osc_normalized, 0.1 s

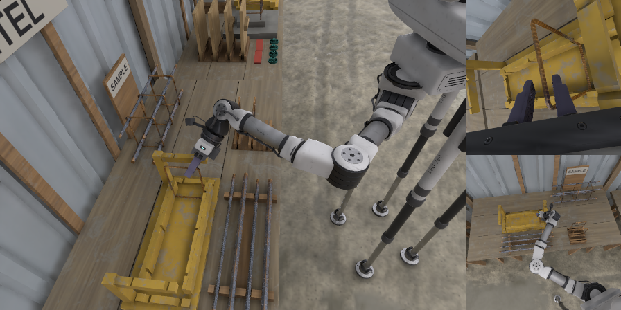R 920 32 160, 64 30 -71, -27 -78 -57, 25. Base. Camera 857 624 873, -9 -66 -75, -98 20 -7

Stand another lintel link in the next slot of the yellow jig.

[-0.039, -0.016, 0.044, 0.000, 0.000, 0.000, 0.54, 0.000, 0.000, 0.000]
